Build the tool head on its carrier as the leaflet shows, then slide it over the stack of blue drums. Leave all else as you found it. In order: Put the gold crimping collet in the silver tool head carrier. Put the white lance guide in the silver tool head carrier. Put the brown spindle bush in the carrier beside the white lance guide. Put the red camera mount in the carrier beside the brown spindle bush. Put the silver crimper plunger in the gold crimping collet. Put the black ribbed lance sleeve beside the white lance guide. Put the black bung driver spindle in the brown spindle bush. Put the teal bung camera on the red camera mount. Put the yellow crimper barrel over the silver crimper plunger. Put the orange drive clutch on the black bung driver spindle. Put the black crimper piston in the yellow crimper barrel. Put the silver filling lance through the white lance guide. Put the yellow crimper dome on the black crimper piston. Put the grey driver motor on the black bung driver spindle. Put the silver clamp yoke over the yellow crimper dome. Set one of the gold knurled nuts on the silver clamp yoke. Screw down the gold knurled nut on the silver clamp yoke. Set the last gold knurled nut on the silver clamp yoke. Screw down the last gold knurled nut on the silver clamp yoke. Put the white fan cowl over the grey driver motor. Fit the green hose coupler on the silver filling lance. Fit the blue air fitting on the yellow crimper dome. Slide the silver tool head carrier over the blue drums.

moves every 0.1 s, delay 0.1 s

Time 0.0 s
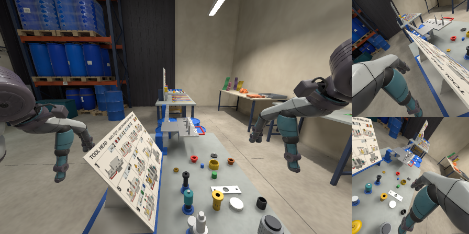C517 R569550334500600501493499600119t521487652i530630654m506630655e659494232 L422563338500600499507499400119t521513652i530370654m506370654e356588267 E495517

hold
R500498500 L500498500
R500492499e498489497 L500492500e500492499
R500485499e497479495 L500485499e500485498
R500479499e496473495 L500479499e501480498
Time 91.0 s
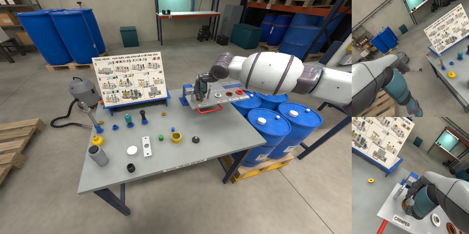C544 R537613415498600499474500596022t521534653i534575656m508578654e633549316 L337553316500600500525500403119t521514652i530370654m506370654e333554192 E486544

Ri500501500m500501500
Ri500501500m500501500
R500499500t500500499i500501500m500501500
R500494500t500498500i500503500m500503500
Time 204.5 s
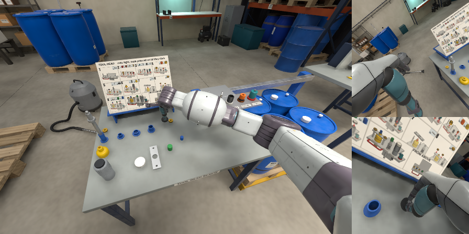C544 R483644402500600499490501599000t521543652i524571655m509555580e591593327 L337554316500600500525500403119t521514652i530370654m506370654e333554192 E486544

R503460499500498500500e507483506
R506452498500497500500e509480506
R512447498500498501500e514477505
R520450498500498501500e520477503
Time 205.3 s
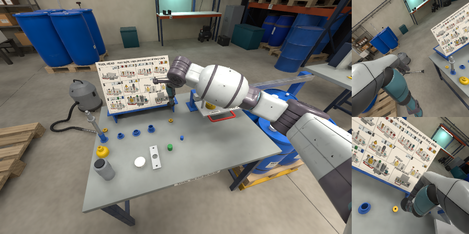C544 R498607401499600500484500599000t521543652i524571655m509555580e608576326 L337553316500600500524500403119t521514652i530370654m506370654e333554192 E486544

R546466499499497500500e538478485
R546467499e539477483
R548468499499498500500
R548469498499497501500
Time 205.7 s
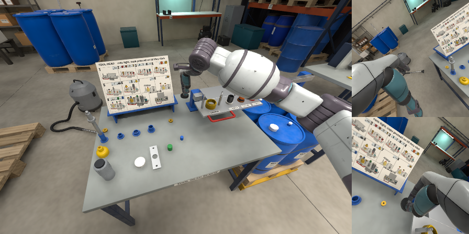C544 R518593400499600500481500598000t521543652i524571655m509555580e624567319 L337554316500600500525500403119t521514652i530370654m506370654e333554192 E486544

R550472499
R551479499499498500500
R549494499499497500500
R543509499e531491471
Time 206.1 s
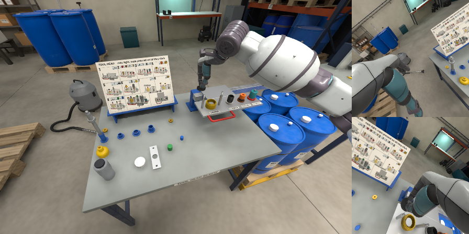C544 R536583399498600499478500597000t521543652i524571655m509555580e635562312 L337553316500600500524500403119t521514652i530370654m506370654e333554192 E486544

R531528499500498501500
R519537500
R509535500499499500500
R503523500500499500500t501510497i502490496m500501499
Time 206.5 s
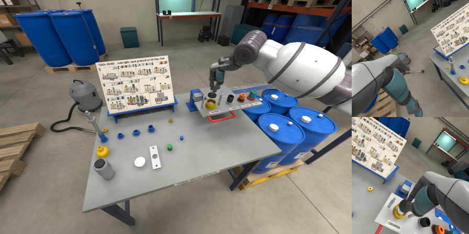C544 R550592399497600499474500597000t522549651i525564653m509555580e645562301 L337554316500600500524500403119t521514652i530370654m506370654e333554192 E486544

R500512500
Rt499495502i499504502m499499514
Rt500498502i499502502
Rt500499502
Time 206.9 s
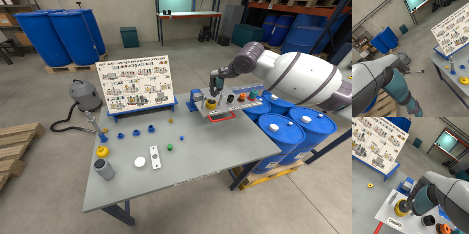C544 R551599399497600499473500596000t522549651i525565653m509555582e646563299 L337554316500600500525500403119t521514652i530370654m506370654e333554192 E486544

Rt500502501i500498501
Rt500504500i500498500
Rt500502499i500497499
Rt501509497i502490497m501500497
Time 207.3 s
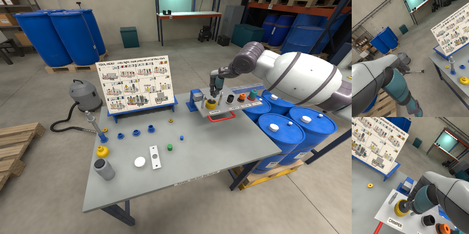C544 R551599399497600499473500596000t521549653i525566655m508554593e646563299 L337554316500600500525500403119t521514652i530370654m506370654e333554192 E486544

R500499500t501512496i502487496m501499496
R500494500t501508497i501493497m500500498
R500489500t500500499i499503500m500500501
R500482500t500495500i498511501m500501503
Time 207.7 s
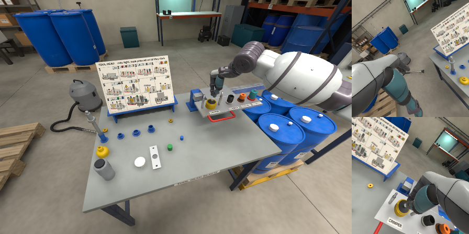C544 R551598399497600499473500596000t521549653i525564655m509554590e646563299 L337554316500600500525500403119t521514652i530370654m506370654e333554192 E486544

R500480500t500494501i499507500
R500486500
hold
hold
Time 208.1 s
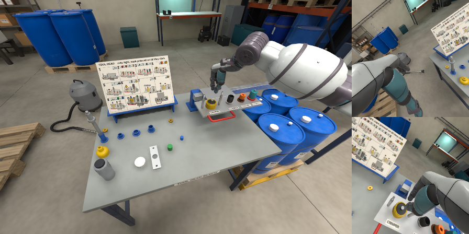C544 R551590399497600499473500596000t521544653i524572655m509555593e646561301 L337554316500600500525500403119t521514652i530370654m506370654e333554192 E486544

hold
Rt500498501i500503501m500500501
Rt500486503i500517503m499501514
Rt500467503i503535503m498512538
Rt500454499i504544499m499546555
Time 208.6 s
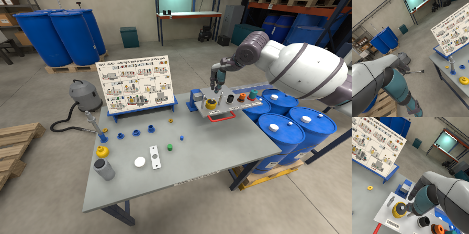C544 R551591399497600499473500596014t521535655i524584657m508554602e646561301 L337554316500600500525500403119t521514652i530370654m506370654e333554192 E486544

Rt501460497i508535497m501571544
Rt501473495i507523495m502560520
Ri505510497m502528501
Rm501510499
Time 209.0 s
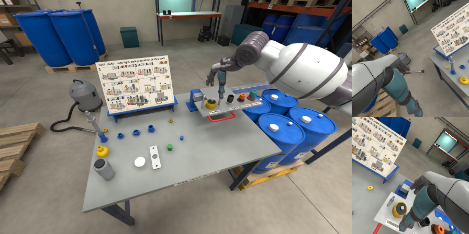C544 R551591399497600499473500596111t522491653i531625655m508620655e646561300 L337554316500600500525500403119t521514652i530370654m506370654e333554192 E486544

hold
hold
hold
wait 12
R491498499t500507502i500495501m500499500
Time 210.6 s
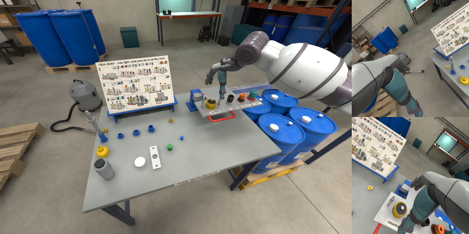C544 R551591399497600499473500596119t522486652i533629653m509630654e646561300 L337554316500600500525500403119t521514652i530370654m506370654e333554192 E486544

R479497496t500511502i500491501m500495500
R464498493t500513501i500489501m500492500e482504519
R453499491500500499500t500512500i500489500m500490500e475506525
R447499491t499510500i500490500m500489500e469509528
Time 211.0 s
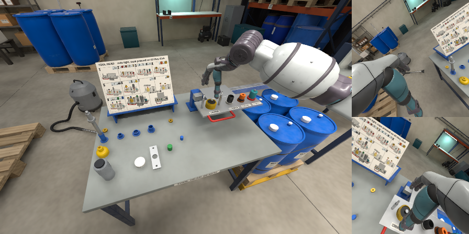C544 R543590397497600499473500596106t522496654i533620654m509625654e641563305 L337553316500600500525500403119t521514652i530370654m506370654e333554192 E486544

R445500490t499510500i500490500m500489500e465511529
R444501490i500494500m500489500e463510529
R444501489t500505500i500494500m500490500
R445500489t500503500m500495500
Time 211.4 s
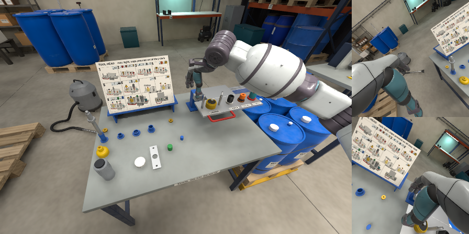C544 R520590393498600499474500596080t521509653i533608654m509611654e627567317 L337553316500600499525499403119t521514652i530370654m506370654e333554192 E486544

R445501489500500499500t500499500i500499500m501500500
R444502490t501505500i500497500m500498500e455505524
R444501490t501500500i500499500m500498500e454503522
R444500489t500502500i500498500e453503520
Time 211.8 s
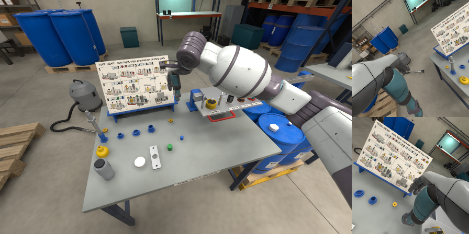C544 R493590388498600499474501597072t521512653i533604654m509606654e603570331 L337554316500600499525500403119t521514652i530370654m506370654e333554192 E486544

R444502489t500499500i501500500m500499500e452505518
R444501489e449502517
R444500489501499500500i500501500e450501514
R445500489e449500512
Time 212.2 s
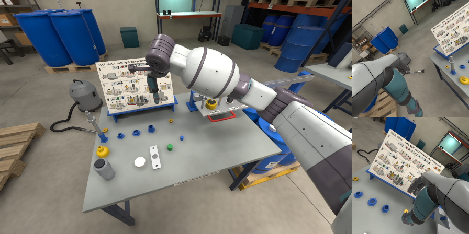C544 R471590384499600499474501597071t522512653i534603654m509604654e587571336 L337554316500600499525499403119t521514652i530370654m506370654e333554192 E486544

R445501489e448499510
R444501489e447498507
R444500489501500499500e447497505
R445501489e447496503
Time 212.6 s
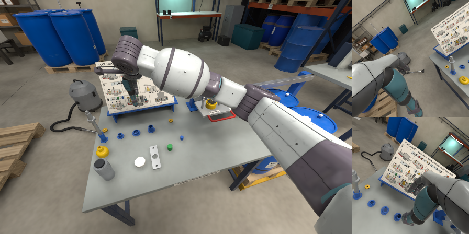C544 R447591380499600499473501596072t522512653i533604654m509604654e565571341 L337553316500600499525499403119t521514652i530370654m506370654e333554192 E486544

R444501489e448496500
R444499489e448495497
R445501489e448495495
R445502489e449494493
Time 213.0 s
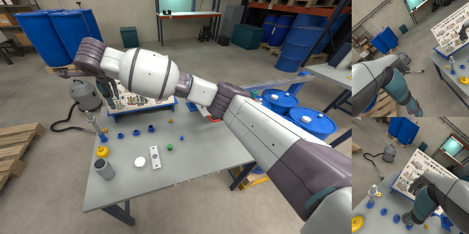C544 R423591375500600499473501596072t522512653i533604654m509604654e541569341 L337554316500600499525500403119t521514652i530370654m506370654e333554192 E486544

R445502489e449493490
R451502490e455492490
R460503492e465488492
R475505495e480486497
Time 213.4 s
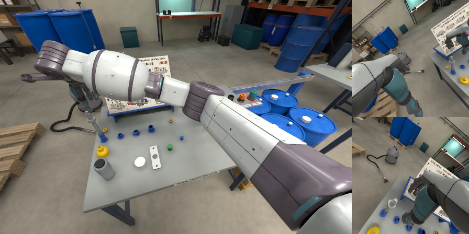C544 R400592370501600499473501596072t522512653i533604654m509604654e520565337 L337554316500600500525500403119t521514652i530370654m506370654e333554192 E486544

R488504498e492490500
R497504500e499497501
hold
hold
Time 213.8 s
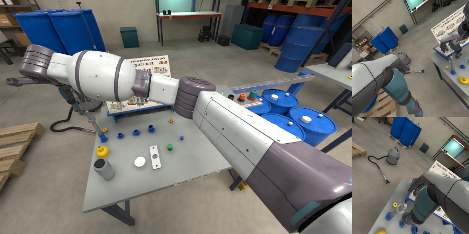C544 R393593369500600500473500596072t522512653i533604654m509604654e514561336 L337553316500600500525500403119t521514652i530370654m506370654e333554192 E486544

hold
hold
hold
hold
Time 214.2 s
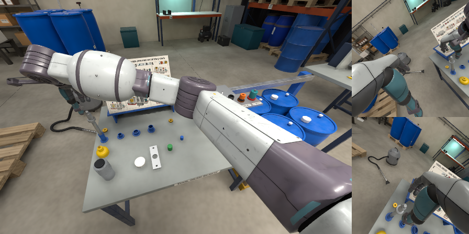C544 R393593369500600500473500596072t522512653i533604654m509604654e514561337 L337553316500600500525500403119t521514652i530370654m506370654e333554192 E486544

R500509499t500503500i500496500m500496500e501497501
R500518498t500504500i500495500m500495500e504493503
R500526498t500505500i500495500m500495500e504501501
R500530499t500504500i500495500m500495500e503512499
